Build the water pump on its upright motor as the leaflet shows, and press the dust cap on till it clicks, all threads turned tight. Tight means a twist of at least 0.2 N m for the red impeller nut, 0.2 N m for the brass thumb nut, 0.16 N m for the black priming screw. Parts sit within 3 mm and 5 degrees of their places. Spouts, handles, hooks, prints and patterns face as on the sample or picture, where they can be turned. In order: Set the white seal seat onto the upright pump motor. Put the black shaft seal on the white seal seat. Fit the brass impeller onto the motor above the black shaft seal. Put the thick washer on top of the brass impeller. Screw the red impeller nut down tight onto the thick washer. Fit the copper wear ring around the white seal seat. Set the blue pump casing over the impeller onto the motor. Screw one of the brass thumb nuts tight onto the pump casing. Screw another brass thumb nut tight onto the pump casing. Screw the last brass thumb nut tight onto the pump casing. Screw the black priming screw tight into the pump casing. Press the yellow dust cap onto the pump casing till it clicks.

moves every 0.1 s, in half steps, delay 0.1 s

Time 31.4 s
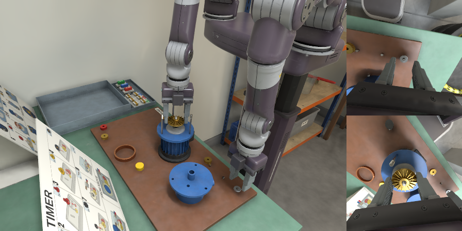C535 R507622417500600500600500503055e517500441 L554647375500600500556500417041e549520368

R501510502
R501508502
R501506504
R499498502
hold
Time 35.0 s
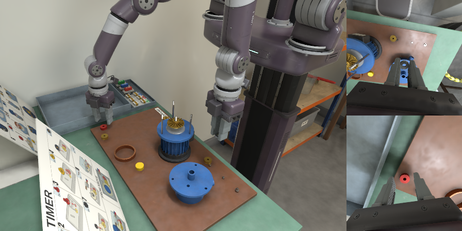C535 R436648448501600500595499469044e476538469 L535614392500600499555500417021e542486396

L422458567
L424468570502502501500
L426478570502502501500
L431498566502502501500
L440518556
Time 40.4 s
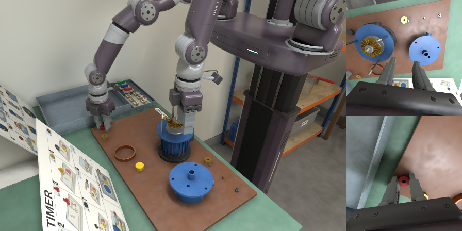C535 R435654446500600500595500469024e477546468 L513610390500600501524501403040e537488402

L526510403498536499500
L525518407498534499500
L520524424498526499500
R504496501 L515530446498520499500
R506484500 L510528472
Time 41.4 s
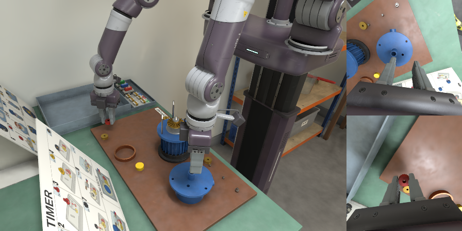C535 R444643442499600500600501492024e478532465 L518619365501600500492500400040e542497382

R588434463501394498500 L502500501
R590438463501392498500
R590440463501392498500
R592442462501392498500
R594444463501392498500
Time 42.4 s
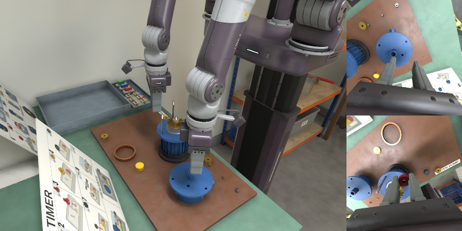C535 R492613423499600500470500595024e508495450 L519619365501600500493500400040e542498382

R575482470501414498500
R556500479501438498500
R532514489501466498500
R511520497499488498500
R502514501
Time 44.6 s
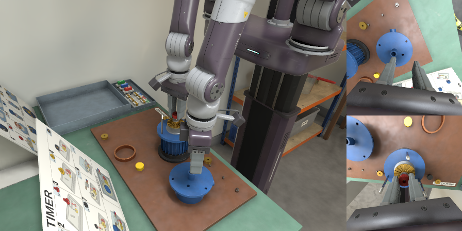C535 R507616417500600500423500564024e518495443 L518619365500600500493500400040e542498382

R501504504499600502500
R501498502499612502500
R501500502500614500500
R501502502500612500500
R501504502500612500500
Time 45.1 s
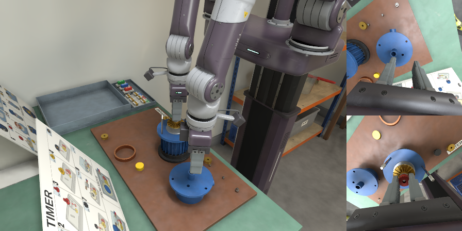C535 R507617417500600500506500600024e518497443 L519619365500600500493500400040e542498382

R501504502500612500500
R501502502500612500500
R501504502500612500500
R501504502500614500500
R503504503500614500500
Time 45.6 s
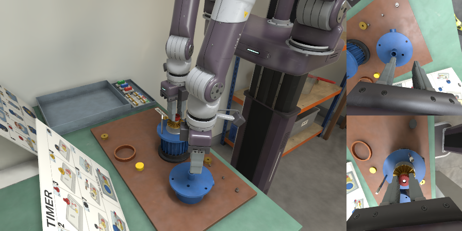C535 R507618417500600500589500546024e518497443 L519619365500600500493500400040e542498382

R503504503500612500500
R503504503500612500500
R503504503499614502500
R503504503499612502500
R503504503500612500500
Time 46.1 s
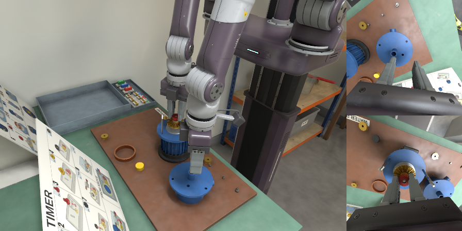C535 R507618417500600500584501446024e518497443 L518619365500600500493500400040e542498382

R503504503498612499500
R503504503498614499500
R503504503500614500500 L501498502
R503504503500614500500
R503506503498614499500
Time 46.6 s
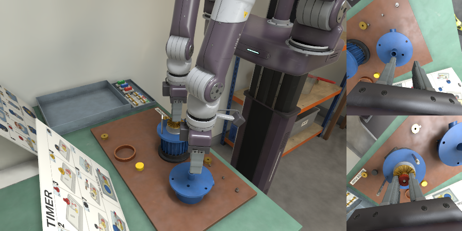C535 R507618417500600500496500400024e518497443 L518619365500600500493500400040e542498382

R503506503498612499500
R503504503500612500500
R503504503500612500500
R503504503500612500500
R503504503500612500500
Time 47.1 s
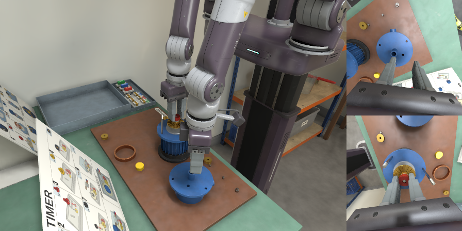C535 R507618417500600500412500453024e518497443 L518619365500600500493500400040e542498382

R503506503499612502500
R503506503500588500500
R503504503500542500500
R503504503500510500500
hold
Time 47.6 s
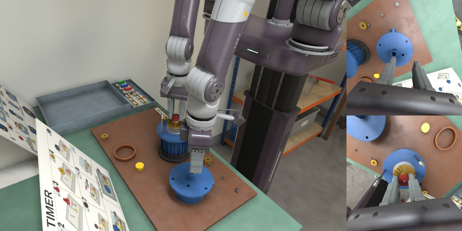C535 R507618417500600500403500522024e518498443 L518619365500600500493500400040e542498382

hold
R501504502500500500510
R502504501500492500500
R502504501500456500500
R501500502500416500500
R501498504500398500500
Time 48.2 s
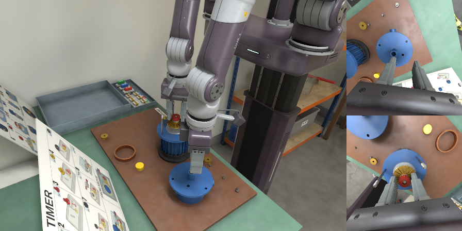C535 R507619416500600501400500510034e518498443 L519619365500600500493500400040e542498382

R501498502501394498500
R501498502501394498500
R499498502500394500500
R499498502500394500500
R501500502501394498500
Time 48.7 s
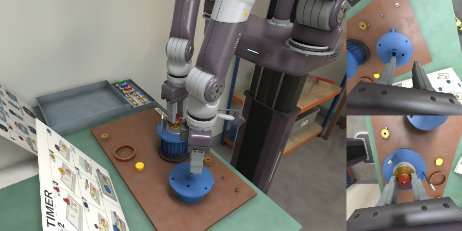C535 R507619417500600500436500424034e518498443 L519619365500600500493500400040e542498382

R501500502501394498500
R501498502500394500500
R501498502500394500500
R501498502500394500500
R501498502500396500500
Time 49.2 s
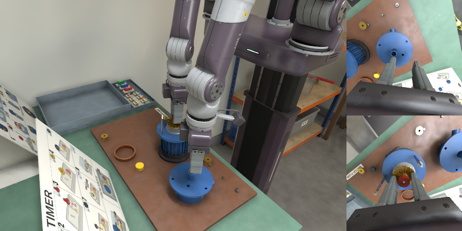C535 R507619417500600500528500404034e518498443 L518619365500600500493500400040e542498382

R499498502500394500500
R499498502501392498500
R501500502501392498500
R501500502500394500500
R501498502500394500500
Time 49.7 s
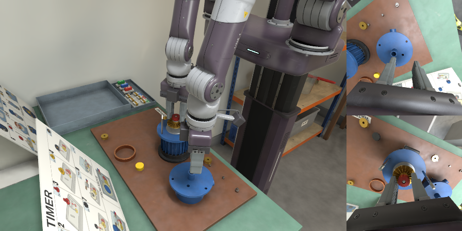C535 R507619417500600500595500470034e518498443 L518619365500600500493500400040e542498382

R501498502500396500500
R499498502500396500500
R499498502500392500500
R501498502500394500500
R501498502500394500500
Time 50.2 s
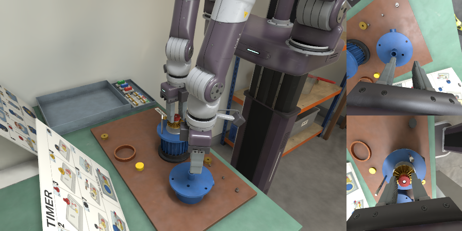C535 R507619416500600500578500562034e518498443 L519619365500600500493500400040e542498382

R501498502500394500500
R501498502500392500500
R501498502500396500500
R499498502500396500500
R499498502500394500500
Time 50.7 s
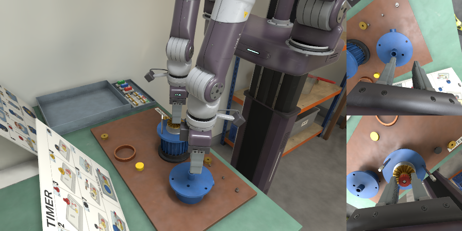C535 R507619417500600500492500600034e518498443 L519619365500600500493500400040e542498382

R501500502500394500500
R501500502500402500500
R501498502500438500500
R501498502498484499466
R501498502498542499500
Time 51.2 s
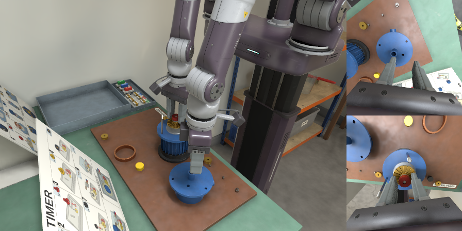C535 R507619417499600500419499559034e518498443 L519619365500600500493500400040e542498382

R501498502500590500500
R501498502500610500500
R502498501500614500500
R502498501500612500500
R502498501500614500500
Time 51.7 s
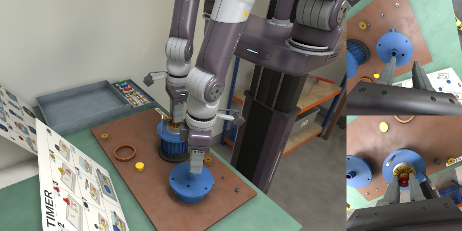C535 R507619417500600500479500598024e518498443 L518619365500600500493500400040e542498382

R502498501500614500500
R502498501499614502500
R502498501499614502500
R502498501500612500500
R502498501498612499500
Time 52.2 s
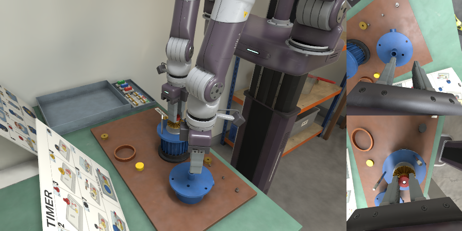C535 R507619417500600501575500566024e518498443 L518619365500600500493500400040e542498382

R502498501498612499500
R502498501498612501500
R502498501499614502500
R502498501500614500500
R502498501498614499500
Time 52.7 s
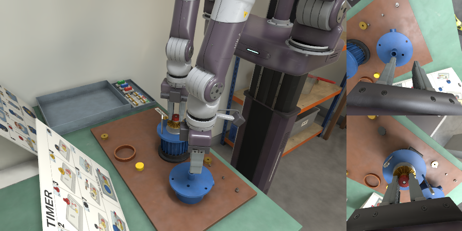C535 R507619417500600501595500469024e518498443 L518619365500600500493500400040e542498382

R502498501498614501500
R502496501499612502500
R502496501500614500500
R502496501500614500500
R502496501499612502500
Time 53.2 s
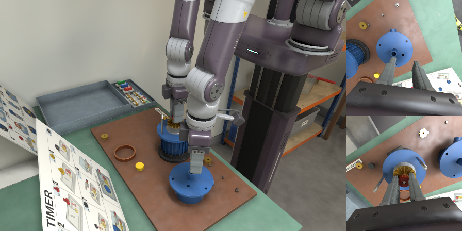C535 R507619417500600500520500402024e518498443 L518619365500600500493500400040e542498382

R502496501499612502500
R502496501498612499500
R502496501498614499500
R502496501499614502500
R502496501499614502500
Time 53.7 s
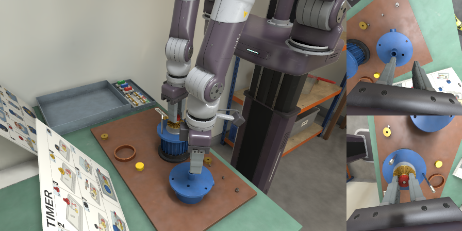C535 R507619417500600500426501433024e518499443 L518619365500600500493500400040e542498382

R502496501499614502500
R502496501498606501500
R502496501498568501500
hold
R502496501500504500500
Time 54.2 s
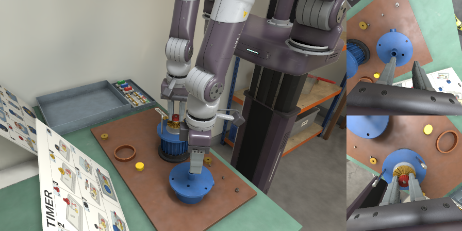C535 R507619417500600500402500518024e518499443 L518619365500600500493500400040e542498382

hold
hold
R502496501500452500510
R502496501500406500500
R503498503500386500500
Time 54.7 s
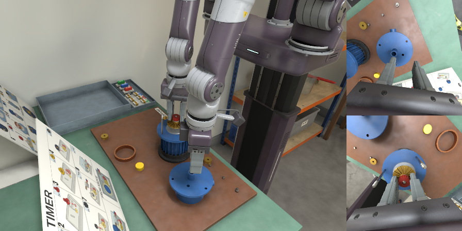C535 R507619416500600500400500508034e518499443 L518619365500600500493500400040e542498382

R501498504500386500500
R501498504501386498500
R499498504501386498500
R499500502500388500500
R501500502500388500500
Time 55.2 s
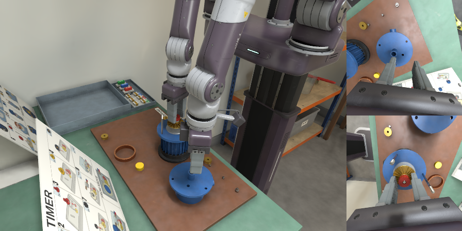C535 R507619417500600500443500417034e518498443 L519619365500600500493500400040e542498382

R503498503500386500500
R501498502500388500500
R501498502500386500500
R499498502500386500500
R499498502500388500500
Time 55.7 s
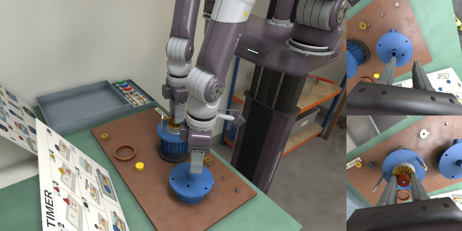C535 R507619417500600500543500410034e518498443 L519619365500600500493500400040e542498382

R501498502502388501500
R501498502502388501500
R501498502500386500500
R501500502501388498500
R501500504500386500500
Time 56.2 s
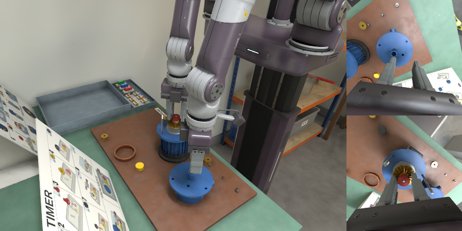C535 R507619416500600500600500491034e518498443 L519619365500600500493500400040e542498382

R499498504500388500500
R501498502500388500500
R501498502500386500500
R501498502500386500500
R501498502500388500500
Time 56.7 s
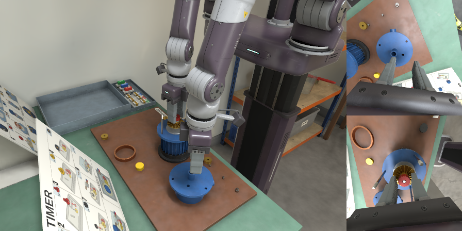C535 R507619417500600500557500582034e518498443 L518619365500600500493500400040e542498382

R501498502500388500500
R501498502500388500500
R499498502500386500500
R499498502500386500500
R501498502500396500500
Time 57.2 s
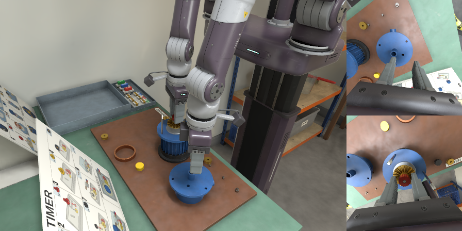C535 R507619417500600500457500590034e518498443 L519619365500600500493500400040e542498382

R501500502500434500500
R501500502500484500466
R501498502500544500500
R501498502498588499500
R502498501498610499500
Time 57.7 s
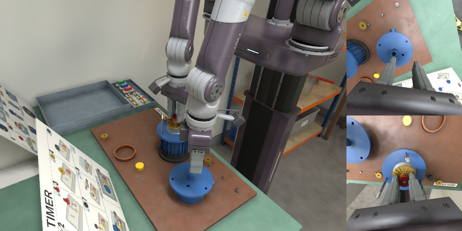C535 R507619417500600501428500569024e518498443 L518619365500600500493500400040e542498383

R502498501500616500500
R502498501500614500500
R502498501500612500500
R502498501499612502500
R502498501499614502500
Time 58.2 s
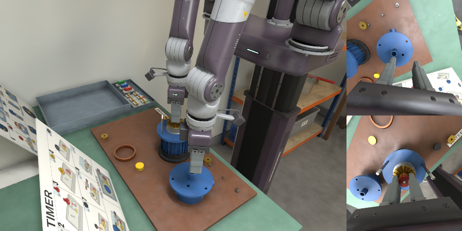C535 R507619417500600500522500598024e518499443 L518619365500600500493500400040e542498383

R502498501500612500500
R502498501498612499500
R502496501498614499500
R502496501500614500500
R502496501500612500500
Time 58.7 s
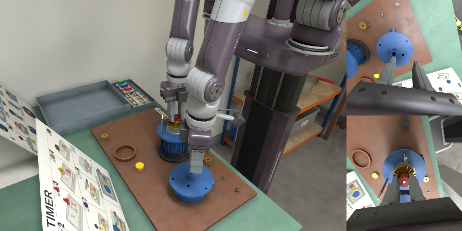C535 R507619417500600500596500529024e518499443 L518619365500600500493500400040e542498382

R502496501498614501500
R502496501498614501500
R502496501500614500500
R502496501500614500500
R502496501499612502500
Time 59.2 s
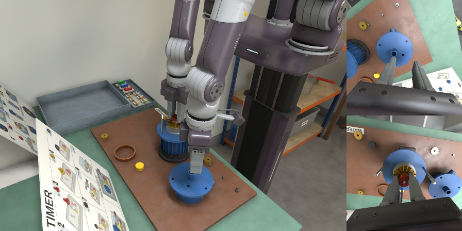C535 R507619417500600500573500432024e518499443 L518619365500600500493500400040e542498382

R502496501499612502500
R502496501499614502500
R502496501499612502500
R502496501498614501500
R502496501498612499500
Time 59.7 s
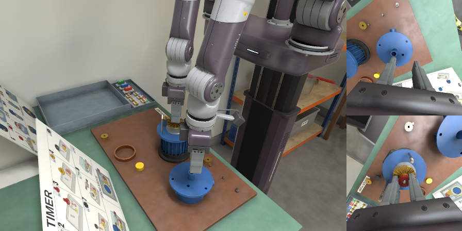C535 R507619417500600501477501403024e518499443 L518619365500600500493500400040e542498382

R502496501498614499500
R502496501499614502500
R502496501499614502500e498496493 Le500502500
R502496501498612501500
R502496501498606501500
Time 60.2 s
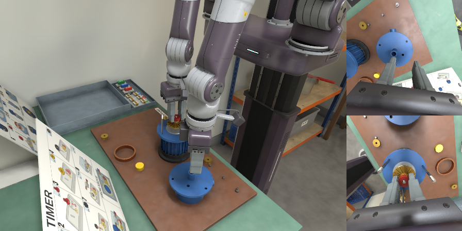C535 R507619417500600501404500470024e518499443 L518619365500600500493500400040e542498383

R502496501500568500500
R502496501500524500500
hold
hold
R502496501500456500510
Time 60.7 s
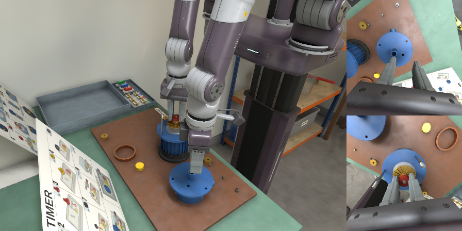C535 R507619417500600501402500521024e518499443 L518619365500600500493500400040e542498383

R502496501500412500500
R501496502500394500500
R501498504500394500500
R501500504500394500500
R501500504501396498500
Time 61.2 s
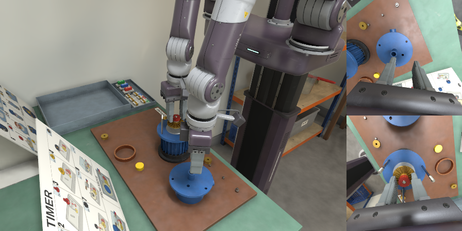C535 R507618416500600500412500452034e518498443 L519619365500600500493500400040e542498383

R501498502501394498500
R501498502500396500500
R501498502500394500500
R501498502500394500500
R501498502501394498500
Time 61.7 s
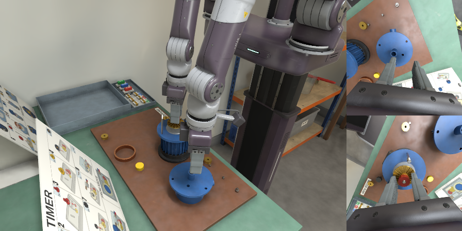C535 R507619417500600500490500401034e518498443 L519619365500600500493500400040e542498383

R501500504501396498500
R499500502500396500500
R501498502500394500500
R501498502500394500500
R501498502500396500500
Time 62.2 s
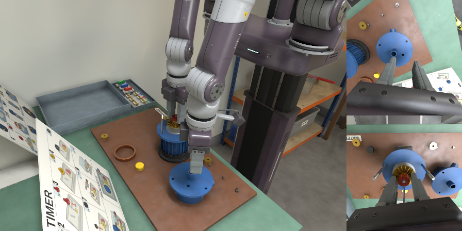C535 R507619417500600500577500436034e518498443 L518619365500600500493500400040e542498383

R501498502500396500500
R501498502500394500500
R499498502500394500500
R499498502500396500500
R501498502500394500500
